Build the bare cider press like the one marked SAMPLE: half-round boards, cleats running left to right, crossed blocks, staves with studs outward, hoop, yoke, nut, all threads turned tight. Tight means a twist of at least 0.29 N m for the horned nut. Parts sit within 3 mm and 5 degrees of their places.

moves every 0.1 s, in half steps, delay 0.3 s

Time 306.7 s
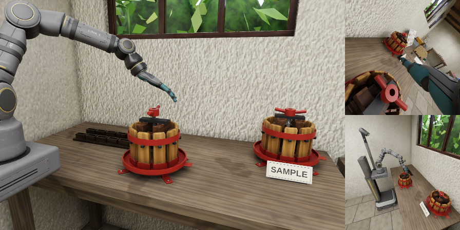C515 R482545465499600501597501477025t554583564i522618584m503623591e388477436

Rt473461500i498445506m502438459
Rt476469494i500470499
Rt484480495i500490498
Rt493492498i500496499
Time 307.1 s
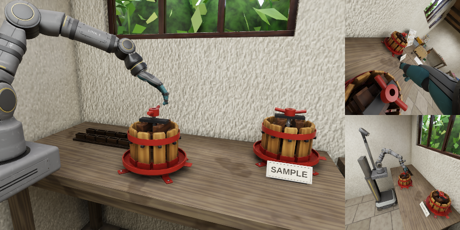C515 R482545465499600501597501477000t543569574i514576608m503564601e388477436

Rt496496498i500496499
R504502489i500496499
R509506474499500498500i500496499
R513512457
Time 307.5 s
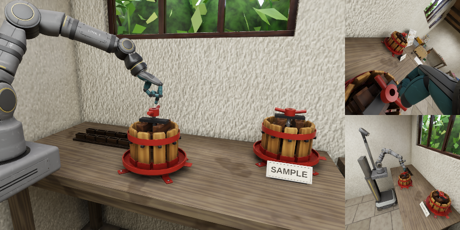C515 R482545465499600501597501477000t520539569i514545606m505537563e388477436

R515514450
R513520457
R508524472
R504532489
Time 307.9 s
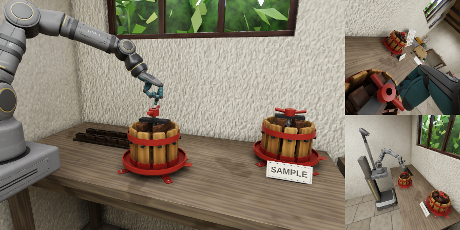C515 R483546461500600501597500477000t518537567i514541605m505537563e388477435

R502538496
R490532498
R473518497
R450506506
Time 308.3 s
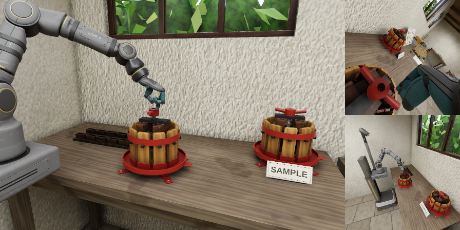C515 R485550455500600501597500477000t518537567i514540605m505537563e389476434

R433500521
R435502551498500501500
R452502582
R493502596i500497499
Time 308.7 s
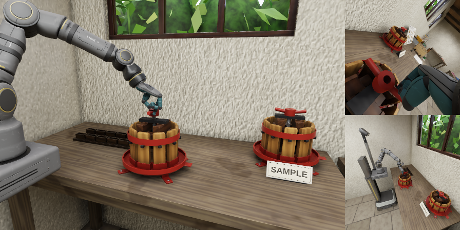C515 R481554455500600501597500477000t518537567i514541605m505537563e387476434

R537502595
R578502559
R599504517i500499500
R591502464
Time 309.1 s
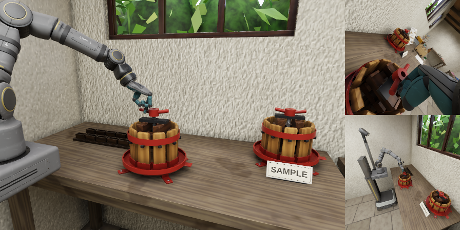C515 R473554466500600500597500477000t518537567i514541605m505537563e381478437

R567502421
R517500403
R470500404
R427500437
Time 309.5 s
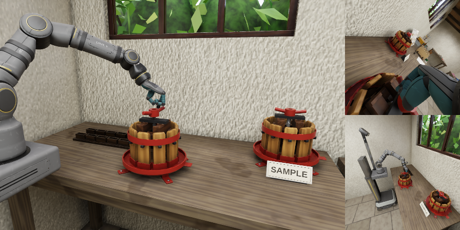C515 R487554472499600500597500477000t518537567i515538604m505537563e393485443

R402502479i500502501
R408502532
R431502573i500501500
R481502594
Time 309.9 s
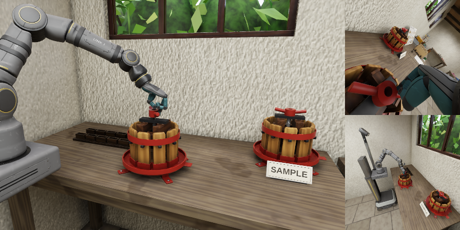C515 R485555457500600500597500477000t518537567i515539604m505537563e390478436

R528502597
R572504568i500501500
R597504527
R593504473i499503501
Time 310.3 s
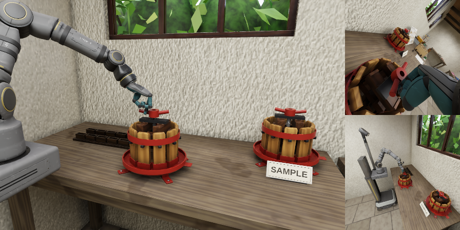C515 R473555463500600500597500477000t518537567i514542605m505537563e381478437

R573502429i500499500
R525502407i499503501
R479500402i499502501
R433500431i500501500
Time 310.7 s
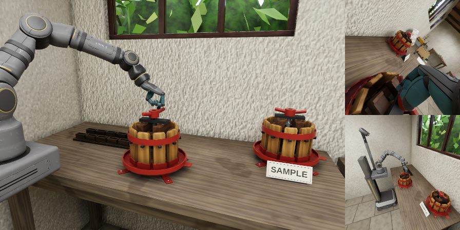C515 R486555472500600500597500477000t518537567i515540604m505537563e393485444

R404502469i500501500
R406502523i500497499
R426502567i500496499
R472500593i501495499
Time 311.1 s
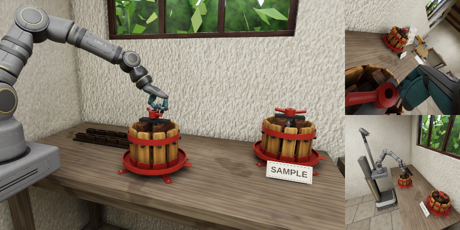C515 R486556457500600500597500477000t518537567i514543606m505537563e391479437

R520502599
R566504573i501494498
R594504535
R595504481
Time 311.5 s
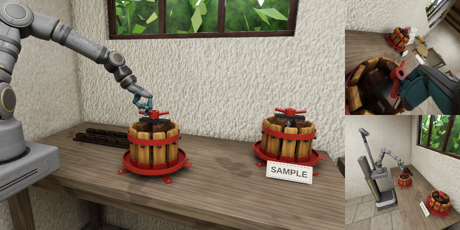C515 R473556464500600500597500477000t518537567i514543605m505537563e381478437

R577502436
R534502407
R487500400
R440500425i500502500
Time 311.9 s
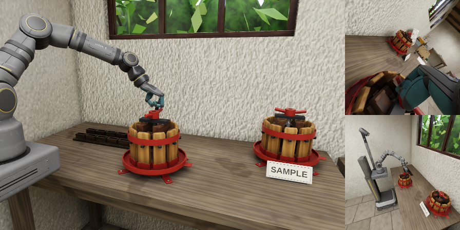C515 R485556473499600499597500477000t518537567i515536603m505537563e392485444

R408500461i499502501
R404502514i499502501
R419502559
R464502590
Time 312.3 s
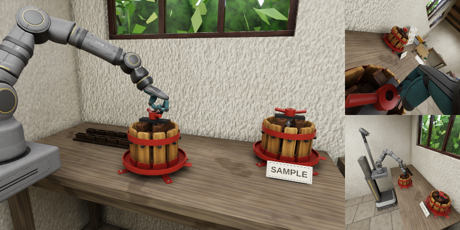C515 R487557457500600500597500477000t518537567i515538604m505537563e392480438

R510502600
R552504582
R577504555
R576504521
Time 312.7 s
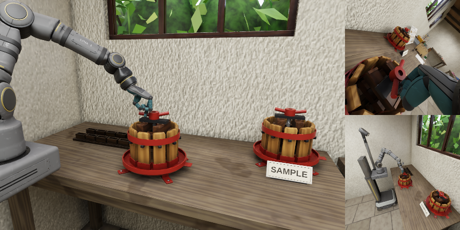C515 R473557464500600500597500477000t518537567i514541605m505537563e382478437

R564502498
R544500486
R528500484
R515500490
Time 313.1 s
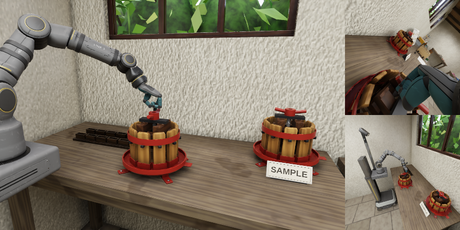C515 R483557475500600499597500477000t518537567i515538604m505537563e390486445

Ri499502501
R503498497
Ri499503501
hold
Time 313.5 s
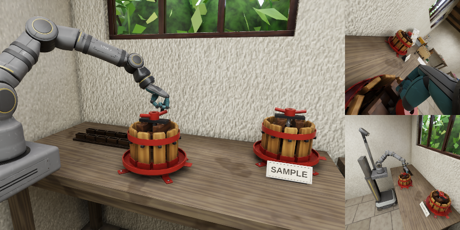C515 R489558473500600500597500477000t518537567i515538604m505537563e395487445

hold
Ri499502501
hold
R503500497
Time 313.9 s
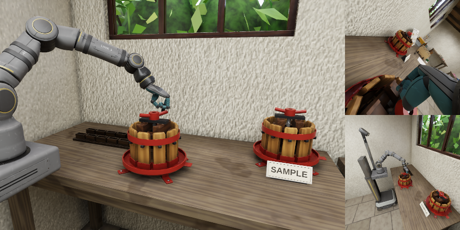C515 R489557473500600500597500477000t518537567i514540605m505537563e395487445

hold
hold
hold
hold
R503500497
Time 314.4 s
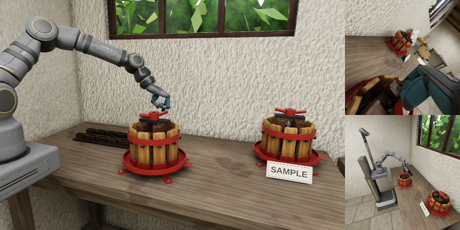C515 R489557472500600500597500477000t518537567i514540605m505537563e395487445

R506500495
R509500492
R509500489
R509500489i499503501
R508498488
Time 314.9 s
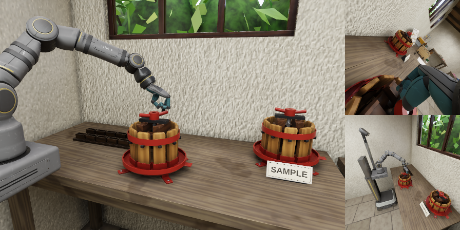C515 R490557472500600500597500477000t518537567i514540604m505537563e395487445

R506500489
R505500488
R505500488
R507500486
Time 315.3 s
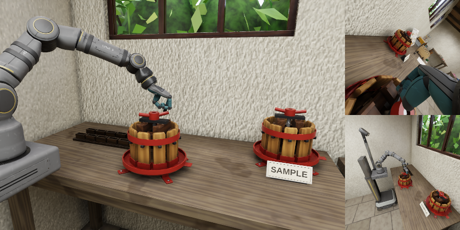C515 R491557470500600500597500477000t518537567i514541605m505537563e396487444

R505500485
R505500485
R504498486
R503498485
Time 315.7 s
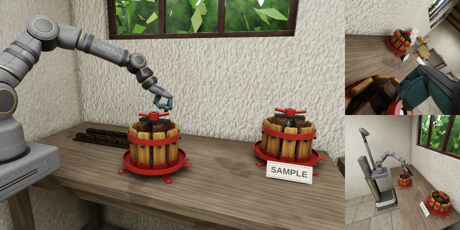C515 R492557468500600500597500477000t518537567i514541605m505537563e397486443

R503498485
R501498483
R501498483
R500498482
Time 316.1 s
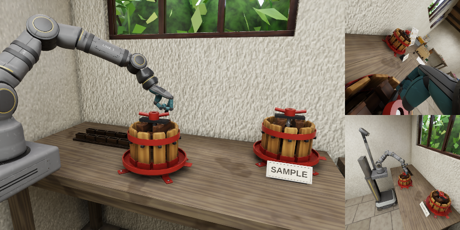C515 R493558466500600500597500477000t518537567i514540605m505537563e397486443

R499498480
R499498477
R497498479
R502498499500500500500
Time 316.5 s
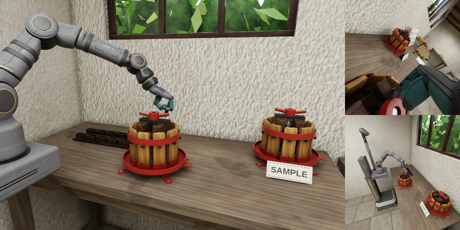C515 R493558465500600500597500477000t518537567i514540605m505537563e397485442

hold
hold
hold
hold
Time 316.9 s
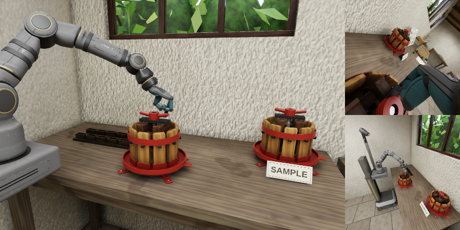C515 R492558463500600500597500478000t518537567i514540605m505537563e397484441

hold
R504486505i500501500
R506470510499502498500
R504446507
R499426498i500499500
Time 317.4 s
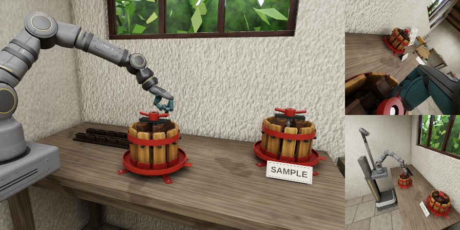C515 R493557464500600500597500477000t518537567i514541605m505537563e397484441

R494408484
R491398471
R486398459
R482404452
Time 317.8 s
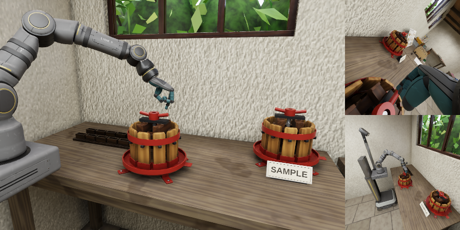C515 R493548464501600500597499477000t518537567i514542605m505537563e396483440

R482424455
R487444464498500501500
R492468478
hold
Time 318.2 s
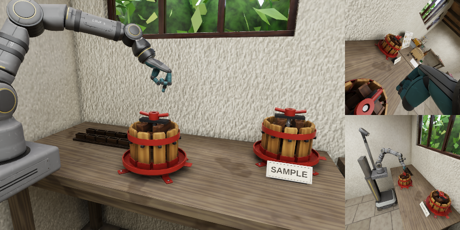C515 R490531457501600500597499477000t518537567i514541605m505537563e392476432

hold
hold
hold
hold
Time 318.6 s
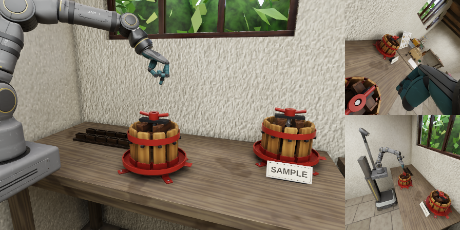C515 R489525453500600499597500477000t518537567i514541605m505537563e390473427

R501500502
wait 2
R501500502t500500502i500502501
Rt499498515i499514503m499501509
Rt497484532i500532503m498511528
Rt496464535i502541500m498537540
Rt496455523i503537497m499549533
Ri504524496m500543516
Rt499481498
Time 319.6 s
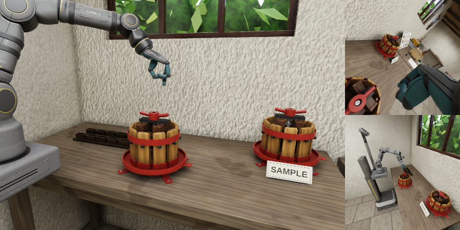C515 R489525454500600499597500477005t516532589i514559608m504540581e390473428

Rt500493498m500510499
hold
hold
hold
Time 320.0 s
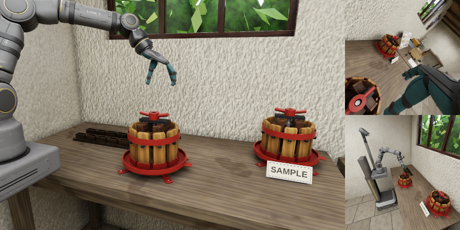C515 R489525454500600499597500477081t513492604i518588605m504587606e390473428

hold
hold
hold
hold
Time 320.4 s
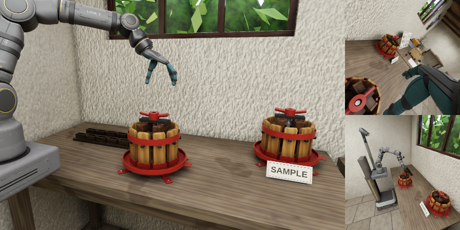C515 R489525454500600499597500477081t513490603i518588605m503590605e390473428

hold
hold
hold
hold
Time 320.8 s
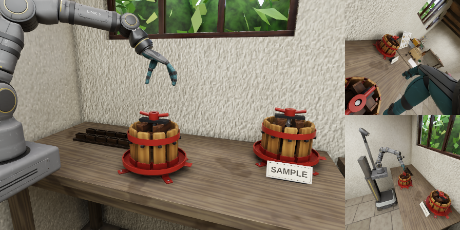C515 R489525454500600499597500477081t513490603i518588605m503590605e390473428

hold
hold
hold
hold
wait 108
done
